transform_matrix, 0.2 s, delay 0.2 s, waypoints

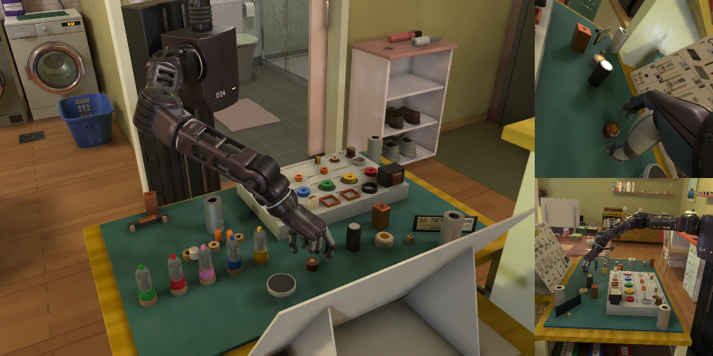R 608 -350 53, 0 0 -100, 96 28 0, 51, tips 12 8 104, 20 71 105, 5 71 105, -8 34 56, -18 33 50. Base. Camera 966 -993 640, -51 71 -49, 83 56 -4
matrix: -0.282 0.960 0.003 0.608 0.960 0.282 -0.003 -0.350 -0.003 0.002 -1.000 0.053; gripper: 0.051; thumb: 0.012 0.008 0.104; index: 0.020 0.071 0.105; middle: 0.005 0.071 0.105; ring: -0.008 0.034 0.056; little: -0.018 0.033 0.050
base: 0.000 0.000 0.000

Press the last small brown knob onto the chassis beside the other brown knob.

matrix: -0.282 0.960 0.003 0.612 0.960 0.282 0.004 -0.347 0.003 0.004 -1.000 0.033; gripper: 0.039; thumb: 0.012 0.014 0.104; index: 0.020 0.064 0.105; middle: 0.005 0.065 0.105; ring: -0.009 0.033 0.055
